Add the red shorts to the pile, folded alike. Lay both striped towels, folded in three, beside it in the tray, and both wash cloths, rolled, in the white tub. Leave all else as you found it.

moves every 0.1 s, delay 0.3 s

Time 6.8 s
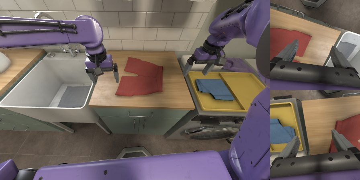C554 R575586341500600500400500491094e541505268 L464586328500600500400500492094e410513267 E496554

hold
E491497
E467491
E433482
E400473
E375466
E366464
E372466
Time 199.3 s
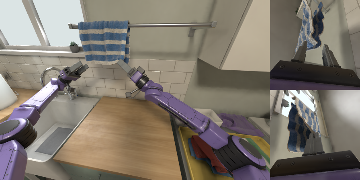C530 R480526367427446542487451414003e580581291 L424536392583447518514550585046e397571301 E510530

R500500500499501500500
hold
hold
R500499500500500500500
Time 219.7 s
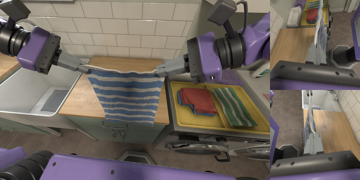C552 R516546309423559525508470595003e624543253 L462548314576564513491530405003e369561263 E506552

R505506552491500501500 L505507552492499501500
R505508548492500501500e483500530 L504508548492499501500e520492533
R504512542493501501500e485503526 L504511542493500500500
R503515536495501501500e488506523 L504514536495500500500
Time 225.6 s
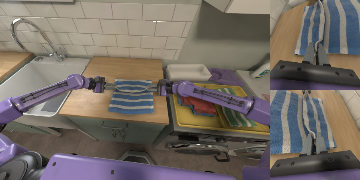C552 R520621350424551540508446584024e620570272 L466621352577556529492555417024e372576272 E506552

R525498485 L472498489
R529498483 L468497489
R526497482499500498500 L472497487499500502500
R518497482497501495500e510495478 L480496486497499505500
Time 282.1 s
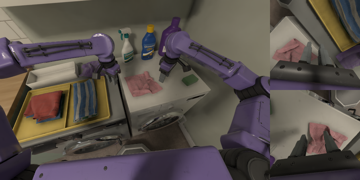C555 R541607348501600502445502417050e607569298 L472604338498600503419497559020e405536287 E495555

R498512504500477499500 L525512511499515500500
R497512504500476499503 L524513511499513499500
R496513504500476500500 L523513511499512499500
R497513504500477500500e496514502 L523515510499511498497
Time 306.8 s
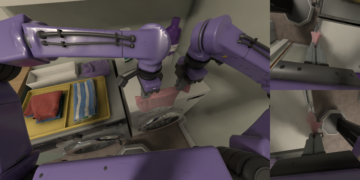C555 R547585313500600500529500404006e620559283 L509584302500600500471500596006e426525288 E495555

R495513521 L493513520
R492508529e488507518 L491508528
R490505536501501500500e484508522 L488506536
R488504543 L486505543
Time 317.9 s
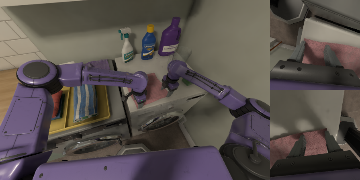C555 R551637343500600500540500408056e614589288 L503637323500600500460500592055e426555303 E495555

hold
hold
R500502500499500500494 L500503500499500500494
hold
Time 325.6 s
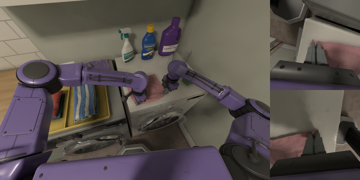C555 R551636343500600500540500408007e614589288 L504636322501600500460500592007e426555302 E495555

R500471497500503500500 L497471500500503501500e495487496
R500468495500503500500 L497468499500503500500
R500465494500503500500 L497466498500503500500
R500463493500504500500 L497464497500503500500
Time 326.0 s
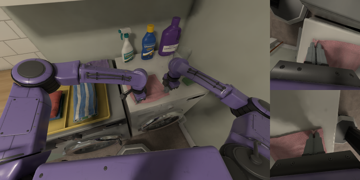C555 R551629342500600500537500407004e615586288 L503629323500600500463500593007e425552301 E495555

R500459489e502482502 L497459495500504501500e494480492
R500456485499504499500e504480500 L496455491500504501500
R501453481499504499500e504478499 L497453487500504500500
R501453479499504499500 L498453485500504500500
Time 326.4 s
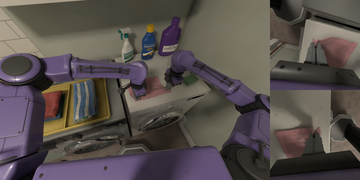C555 R551618340499600500534501406004e616580289 L502618322500600500466500594007e423546299 E495555

R502455477500503500500 L499456483
R504459476500503500500 L501459482500503500500
R506463474 L503463479e501479489
R507466473 L506466476e502481489
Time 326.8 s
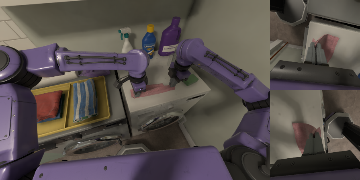C555 R551603334500600500530500405004e617573288 L501603318501600501470500595007e421538295 E495555

R508470471 L507470472e504481489
R509473469 L509473469499500501500e506481488
R509478471 L509478470e506483490
R508484476 L508483475
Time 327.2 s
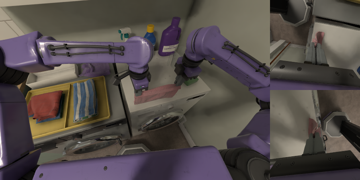C555 R553591325500600500529500404004e620566283 L503591310501600501472499596007e421531291 E495555

R505491485 L505490484
hold
hold
hold
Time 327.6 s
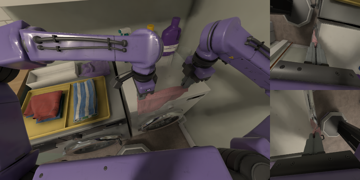C555 R556585317500600500529500404004e623563279 L505585302500600500471500596007e422526288 E495555

hold
hold
hold
hold
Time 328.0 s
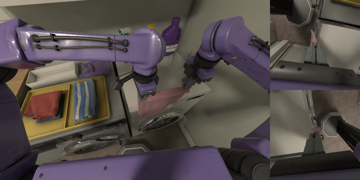C555 R556585316500600500529500404004e623562278 L506584301500600500471500596007e423526288 E495555

hold
hold
hold
hold
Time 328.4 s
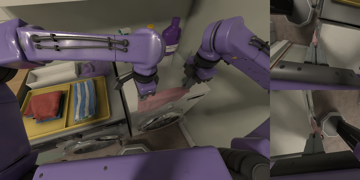C555 R556585316500600500529500404004e623562278 L506585301500600500471500596007e423526288 E495555

hold
hold
hold
hold
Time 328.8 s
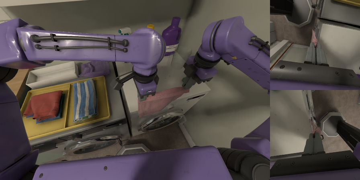C555 R556585316500600500529500404004e623562278 L506585301500600500471500596007e423526288 E495555

hold
hold
hold
hold
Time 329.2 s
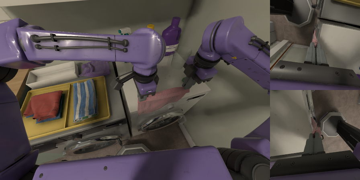C555 R556585316500600500529500404004e623562278 L506585301500600500471500596007e423526288 E495555

hold
hold
hold
hold
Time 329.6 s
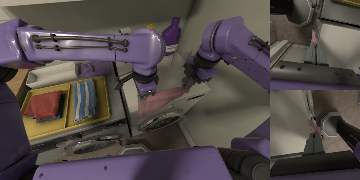C555 R556585316500600500529500404004e623562278 L506585301500600500471500596007e423526288 E495555

hold
hold
hold
hold
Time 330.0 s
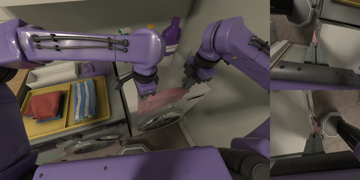C555 R556585316500600500529500404004e623562278 L506585301500600500471500596007e423526288 E495555

hold
hold
hold
hold
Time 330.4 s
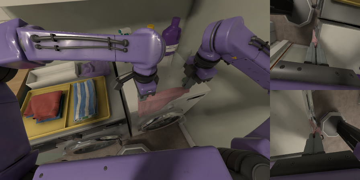C555 R556585316500600500529500404004e623562278 L506585301500600500471500596007e423526288 E495555

hold
hold
hold
hold
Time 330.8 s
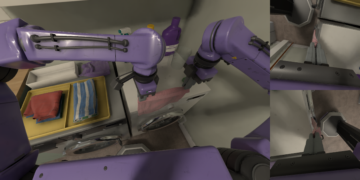C555 R556585316500600500529500404004e623562278 L506585301500600500471500596007e423526288 E495555

hold
hold
hold
hold
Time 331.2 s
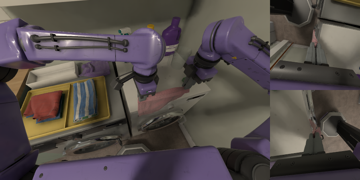C555 R556585316500600500529500404004e623562278 L506585301500600500471500596007e423526288 E495555

hold
hold
hold
hold
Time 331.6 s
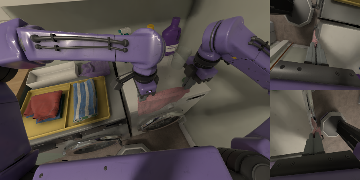C555 R556585316500600500529500404004e623562278 L506585301500600500471500596007e423526288 E495555

hold
hold
hold
hold
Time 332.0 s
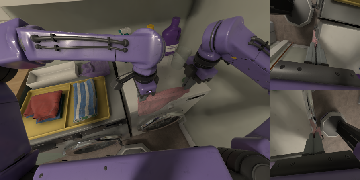C555 R556585316500600500529500404004e623562278 L506585301500600500471500596007e423526288 E495555

hold
hold
R500504500 L500504501
R499508501 L500509502
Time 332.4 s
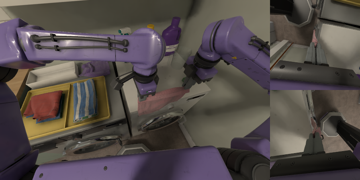C555 R556585316500600500529500404004e623562278 L506585301500600500471500596007e423526288 E495555

R497513504 L499513505
R496514507 L499515508
R494513513 L497513513
R493510518 L496511519
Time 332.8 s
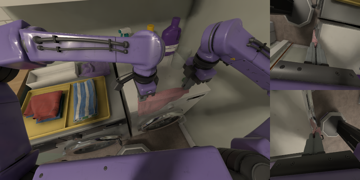C555 R556587317500600500529500404004e623563278 L506587302500600500472500596007e423527289 E495555

R491507526e488506519 L493507526e496512507
R490505532e485506523 L491505532e495513507
R489504538e482506526 L488504538e495513507
R488504540e480505527 L487504541e496513507
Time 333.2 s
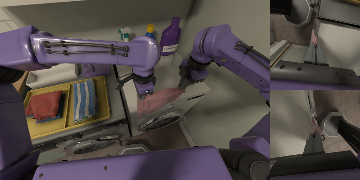C555 R553591323500600500529500404004e621565282 L504591309500600500472500596007e422529291 E495555

R488504541e479505526 L487504541e497513507
R488505540e478506525 L488505540e498513507
R489507537 L488507537e499513507
R489510534 L489510534
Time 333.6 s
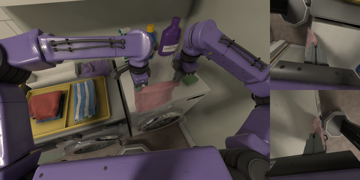C555 R550592334500600499529499404004e615566291 L501592320500600499471500596007e421534293 E495555

R490514533 L490514532
R490517532 L491517532501500500500
R491520531e483508514 L491520531
R491522530 L491522530
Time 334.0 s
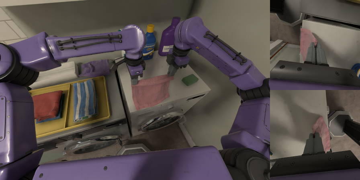C555 R546595346500600499529499404004e608569298 L497595332500600500472500596007e421538295 E495555

R492524529 L491524528
R492525527 L492525527e504521509
R493525526502501500500 L493525526502500500500e503521508
R493525525504501501500 L493525524503500501500
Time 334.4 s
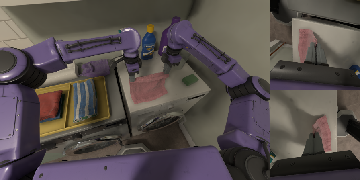C555 R543603358500600499529499404004e602572302 L494603343500600500472500596007e422544298 E495555

R493524524506501502500 L493524523506500501500
R493523522508500502500 L493523522507500502500
R493523521509500503500e493524500 L494523522509500502500
R494524521510500503500 L494524521509500503500
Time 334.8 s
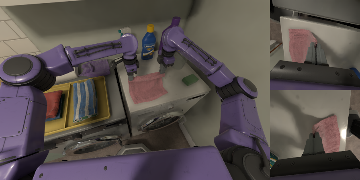C555 R540611366499600503528503404004e597578305 L491611351499600503472496596006e424550300 E495555

R495525520510500503500 L495525520509500503500
R495524518509500502500 L495524518509500503500e501513503
R495521515508500502500 L496521514508500502500
R496516511507500502500 L496516511507500501500
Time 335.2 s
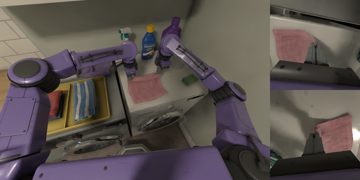C555 R539619372496599512528512405004e595585305 L489618357496599512472488595006e424553301 E495555

R498510507 L497510506
hold
hold
hold
